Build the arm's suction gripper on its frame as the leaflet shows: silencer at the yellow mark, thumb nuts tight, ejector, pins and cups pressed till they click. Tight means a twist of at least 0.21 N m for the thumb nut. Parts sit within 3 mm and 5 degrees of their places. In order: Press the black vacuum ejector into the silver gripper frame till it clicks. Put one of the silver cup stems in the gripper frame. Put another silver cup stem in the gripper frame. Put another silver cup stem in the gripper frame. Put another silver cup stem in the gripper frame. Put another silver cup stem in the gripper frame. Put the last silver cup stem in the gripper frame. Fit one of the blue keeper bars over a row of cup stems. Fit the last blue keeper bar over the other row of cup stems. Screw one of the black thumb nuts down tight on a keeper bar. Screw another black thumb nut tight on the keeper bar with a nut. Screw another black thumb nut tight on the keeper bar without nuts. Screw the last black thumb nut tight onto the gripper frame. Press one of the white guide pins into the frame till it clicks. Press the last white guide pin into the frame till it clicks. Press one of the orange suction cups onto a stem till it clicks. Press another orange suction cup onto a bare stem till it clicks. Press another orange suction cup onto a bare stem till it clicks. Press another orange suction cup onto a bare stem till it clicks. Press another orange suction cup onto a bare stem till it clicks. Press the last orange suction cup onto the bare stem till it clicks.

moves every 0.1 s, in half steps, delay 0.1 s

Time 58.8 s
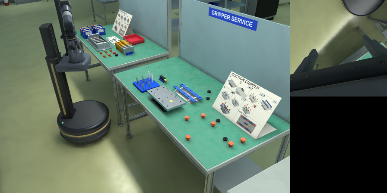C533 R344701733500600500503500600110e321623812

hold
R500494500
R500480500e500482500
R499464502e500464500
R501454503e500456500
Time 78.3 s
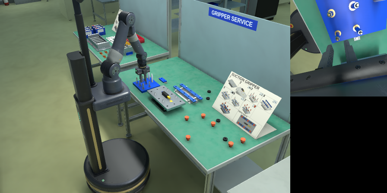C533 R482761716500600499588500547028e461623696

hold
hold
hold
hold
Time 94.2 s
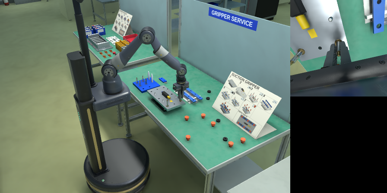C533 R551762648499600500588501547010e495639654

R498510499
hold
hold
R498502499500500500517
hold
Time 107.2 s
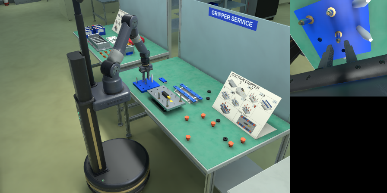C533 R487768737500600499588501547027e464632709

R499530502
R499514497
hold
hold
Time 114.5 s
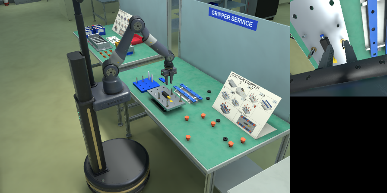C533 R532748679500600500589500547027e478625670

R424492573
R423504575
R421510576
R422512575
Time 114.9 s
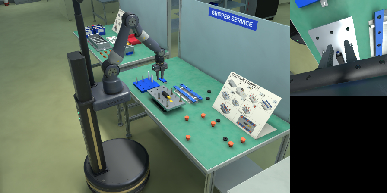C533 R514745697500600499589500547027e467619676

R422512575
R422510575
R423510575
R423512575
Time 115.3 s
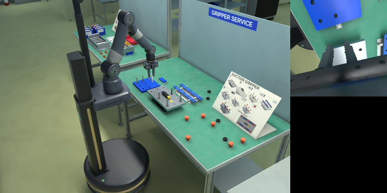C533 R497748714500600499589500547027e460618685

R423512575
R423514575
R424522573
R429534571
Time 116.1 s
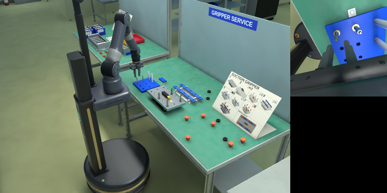C533 R469762743500600499588500547027e451627709

R496556505
R498536499
R499516497
hold
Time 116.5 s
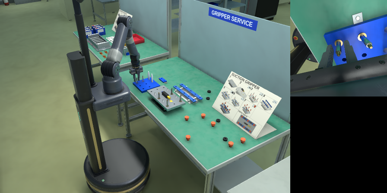C533 R467775745500600499588500547027e454636719

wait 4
R501498496
hold
hold
hold
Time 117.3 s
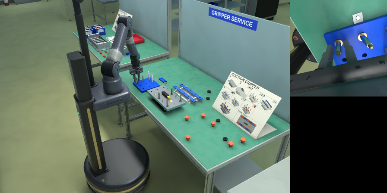C533 R467775744500600500589500547027e454636719

R501500498500500500472
hold
hold
hold
hold
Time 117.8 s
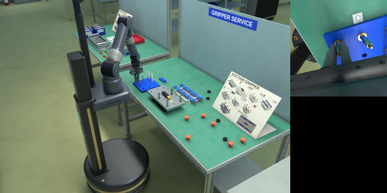C533 R467775745500600500589500547011e454636719

hold
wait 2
R501476498
R502452494
R511436474
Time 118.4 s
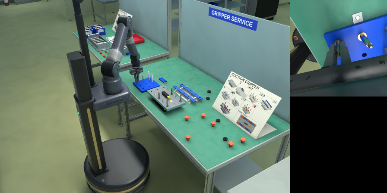C533 R467774744500600499589500547010e454635718

R525432452
R536438432
R542452419
R545466412
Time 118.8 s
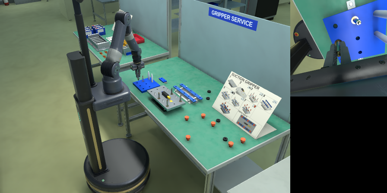C533 R471761738500600500589500547010e453624704

R548472411
R548478409
R548482409
R551486407
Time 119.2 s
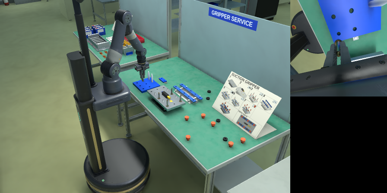C533 R482753716499600500589500546010e455618689

R551492407
R551502407
R547512413
R532526437
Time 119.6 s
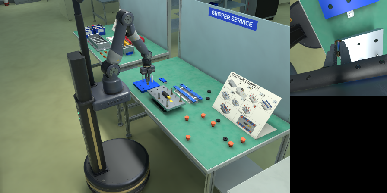C533 R493751696499600500589500546010e460616678

R519534464
R510528484
R503516497
R500508500
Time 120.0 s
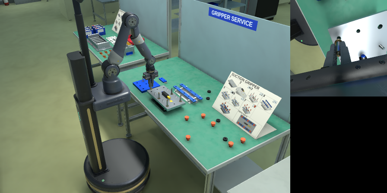C533 R498757687500600500588501547010e468620676

hold
hold
hold
R498504499
R500510500
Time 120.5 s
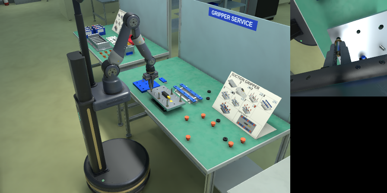C533 R498758687500600500588500547010e469620677

R500516500
R500516500
R498518499
R498520499
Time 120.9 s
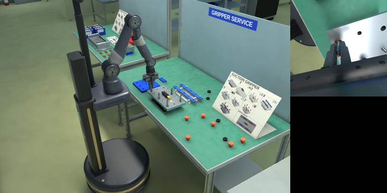C533 R498761687500600500589500547010e472622678

R500512500
hold
R501500498
hold
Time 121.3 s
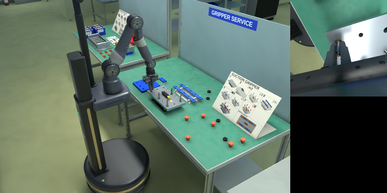C533 R498764687500600500589500547010e475624679

R499500497500500500517
hold
hold
hold
hold
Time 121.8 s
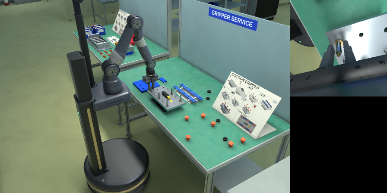C533 R498764687500600500588500547028e475624679

hold
R499466504
R496432511
R489420532
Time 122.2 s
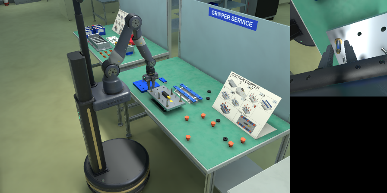C533 R498759688500600500588500547027e472622678

R482428557
R476454581
R474486595
R472512600502500501500
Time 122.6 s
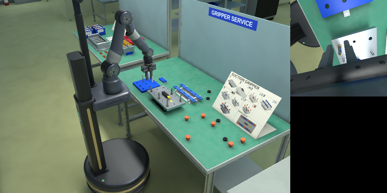C533 R494747699500600499588500547027e457615678

R471522602
R471526602
R472528600
R471532602
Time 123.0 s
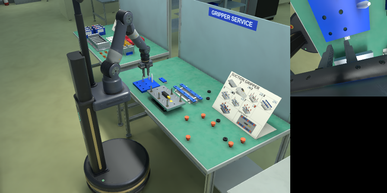C533 R488751724500600500588500547027e457619691

R473536597
R475550591
R476564581
R484570554
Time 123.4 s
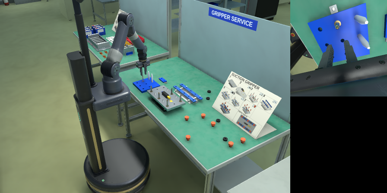C533 R482761745500600499588500547027e458628707

R492568529
R498554512
R499532504
R499514497
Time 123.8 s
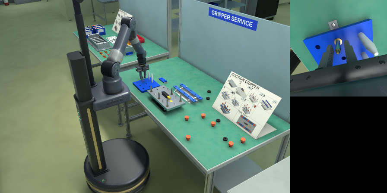C533 R480773752500600500589500547027e460638719

R499504497
hold
hold
R499498497500500500472
hold
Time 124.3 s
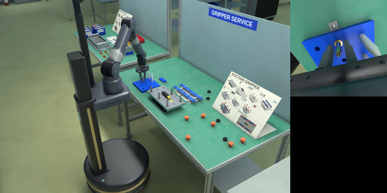C533 R480775752500600500588500547027e461640720

hold
hold
hold
hold
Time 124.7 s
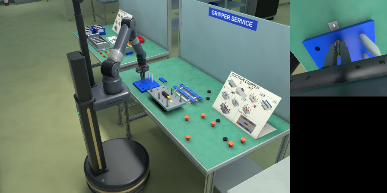C533 R480775752500600500588500547010e461640720

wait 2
R501476496
R504452493
R519434477
R533430459
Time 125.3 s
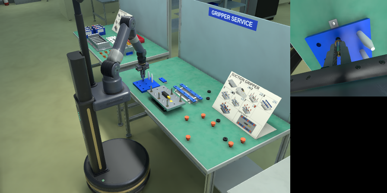C533 R481768751500600500588500547010e460636717

R548438440
R558452429
R565464423
R566472419
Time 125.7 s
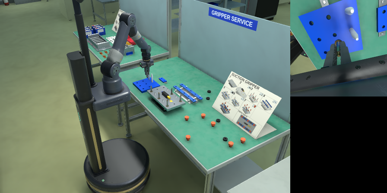C533 R490757740500600501589500547010e461627703

R568478420
R568482420
R568486420
R570490418
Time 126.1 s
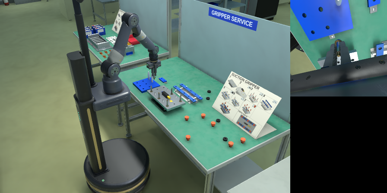C533 R507751720500600501589500547010e466624692

R568500420
R565512423
R546526446
R527534469
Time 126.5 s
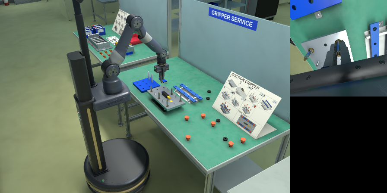C533 R521752703500600501589500546010e474625683

R511528487
R502518494
hold
hold
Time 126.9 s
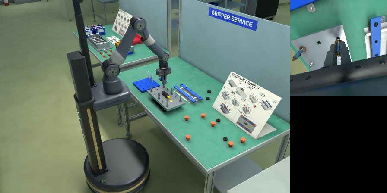C533 R524758701500600500588500547010e480629683

hold
hold
hold
R498500499
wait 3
R498504499
R497512501
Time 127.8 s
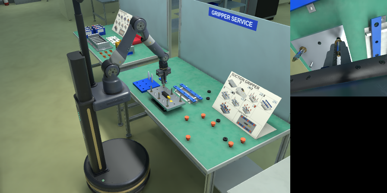C533 R523758701500600500589500547010e480629683

R498516499
R500516500
R498518499
R498518499
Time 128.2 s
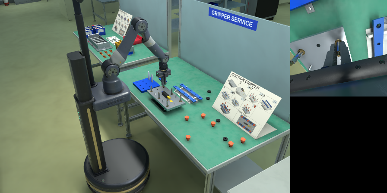C533 R523762701500600500589500547010e482631684

R498512499
hold
hold
R498502499500500500531
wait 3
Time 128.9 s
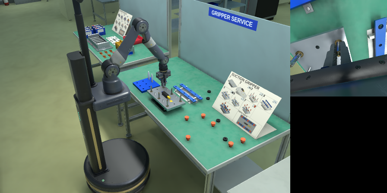C533 R523764701500600500588500547010e483632684

hold
hold
hold
R501498498
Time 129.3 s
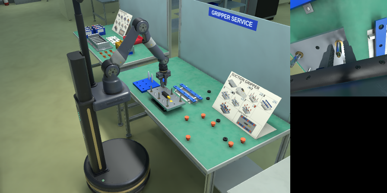C533 R523764701500600500588500547029e483632685

hold
hold
hold
hold
R501470498
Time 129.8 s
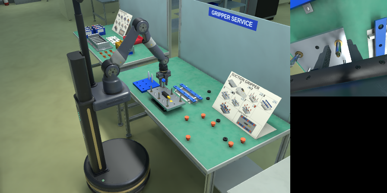C533 R523764701500600500588500547041e483632685

R508440496
R527424490
R546430484
R567454477
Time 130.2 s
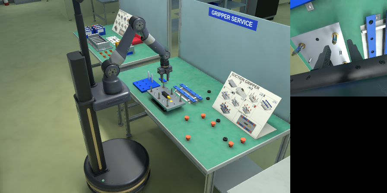C533 R528752700500600500588500547041e478627681

R583486474
R590512472
R588528473
R583542474
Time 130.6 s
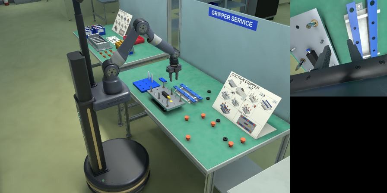C533 R546750694500600500589500547041e485631678

R576552475
R564564480
R548570485
R526562492
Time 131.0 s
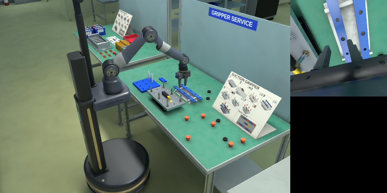C533 R560761689499600500589501547041e498645676

R510548495
R501528498
R498516499
R498506499
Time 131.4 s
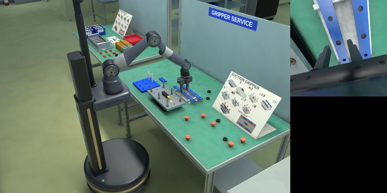C533 R564772688500600500588500547041e504654676

hold
hold
hold
R498520499
R498540499
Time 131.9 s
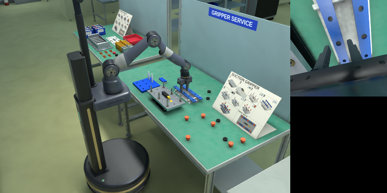C533 R564773688500600500588500547041e504654677

R498530499
hold
hold
hold
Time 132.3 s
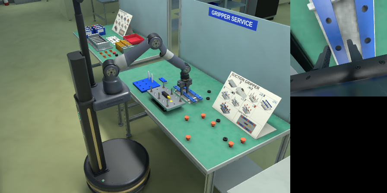C533 R564778688500600500588500547041e506658677

R498500499
R498500499500500500460
R498498499500500500460
R499498497500500500463
hold
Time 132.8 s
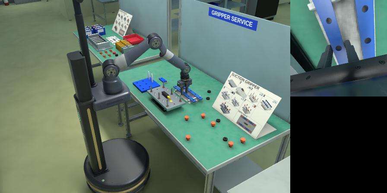C533 R564778688500600500588500547028e506658677

hold
hold
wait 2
R498474499
R494446498
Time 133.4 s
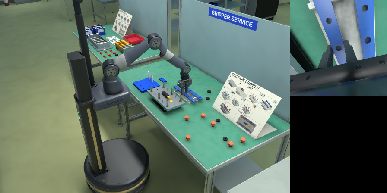C533 R564778688500600500588500547027e506658677

R482424492
R468412483
R450418472
R436430465
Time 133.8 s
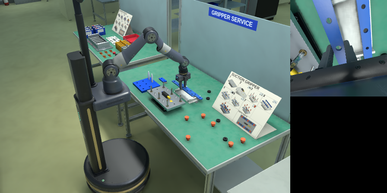C533 R559761685500600500588500547027e499647675

R424444461
R418454457
R413464453
R411470452
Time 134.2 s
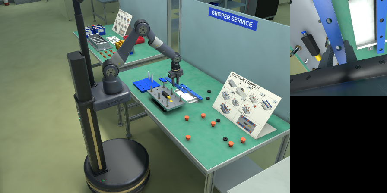C533 R545751678500600500588500547027e486631670

R411478452
R411484452
R411494452
R418506457
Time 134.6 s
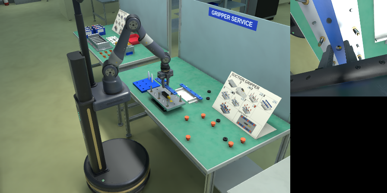C533 R523746667500600500588500547027e473621664

R441522469
R470530483
R488526492
R497514497
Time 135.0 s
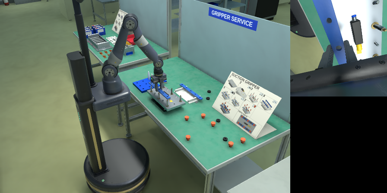C533 R512750661500600500588500547027e469619661

R498506499
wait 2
R500498500
hold
R500504500
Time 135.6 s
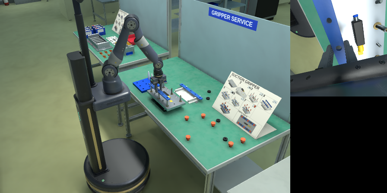C533 R512753661500600500588500547027e471620661

R500508500
R500514500
R500518500
R500524500
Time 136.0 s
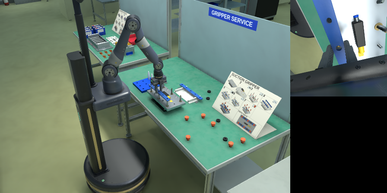C533 R512755661500600500588500547027e473621661

R498528499
R498528499
R498526499
R500524500
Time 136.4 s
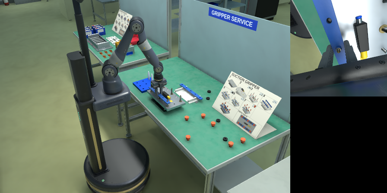C533 R512762661500600500588500547027e478624661

R500522500
R498520499
R498518499
R498510499
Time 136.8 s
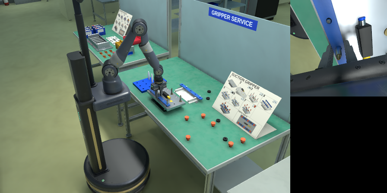C533 R512767661500600500588500547027e483628661

R500502500
hold
hold
R498500499500498500512
hold
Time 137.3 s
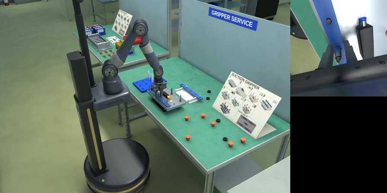C533 R512768661500600500588500547027e484629661

hold
hold
hold
hold
R500468500
